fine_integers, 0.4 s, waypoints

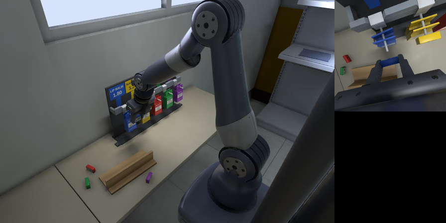R 523 10 184, 32 0 -95, -1 -100 0, 39. Base. Camera -35 448 737, 53 -60 -59, -74 -67 2
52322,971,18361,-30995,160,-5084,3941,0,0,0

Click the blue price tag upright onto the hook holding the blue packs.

54235,902,18260,-30995,162,-5080,2979,3,-22,0
